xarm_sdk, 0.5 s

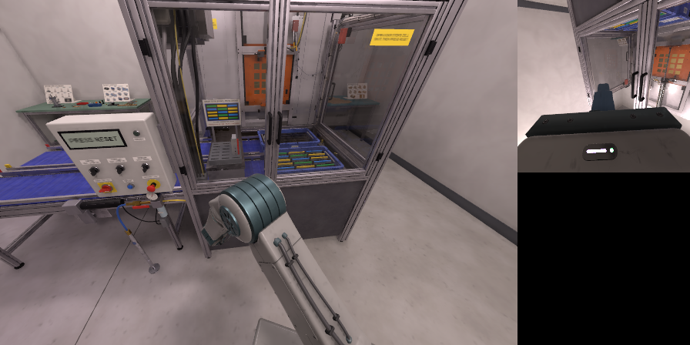R 515 322 1092, 89 -45 -4, 45 89 1, 0. Base. Head 16 35. Camera 8 175 1615, 78 23 -58, 28 -96 0
arm.set_servo_cartesian([515.3, 322.4, 1092.0, 162.3, 87.6, 135.5])
arm.set_gripper_position(0)
base.move(0.0, 0.0, 0.0)
head.move(16.1, 35.5)

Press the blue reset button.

arm.set_servo_cartesian([458.8, 323.5, 1056.6, 165.5, 87.1, 128.4])
head.move(16.0, 35.5)
